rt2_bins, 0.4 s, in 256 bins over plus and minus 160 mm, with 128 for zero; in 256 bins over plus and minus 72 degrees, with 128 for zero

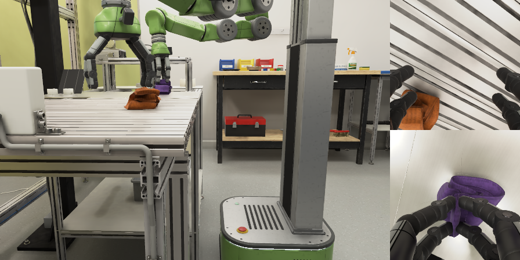R 477 19 861, -8 14 -99, 43 -89 -16, 0, tips 19 -5 147, 18 11 147, -18 7 148, -18 -9 147. L 471 617 872, 0 0 -100, 86 51 0, 100, tips 19 58 147, 18 -58 147, -18 -58 147, -18 58 147. Base. Camera 275 1265 891, 5 -98 -19, -100 -5 -1

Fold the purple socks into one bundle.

0 126 134 126 128 128 129 207 128 105 132 128 149 134 128 154 134 128 104 134 128 128 128 128 128 128 53 128 128 128 128 128 128 128 128 128 128 128 128 128 128 128
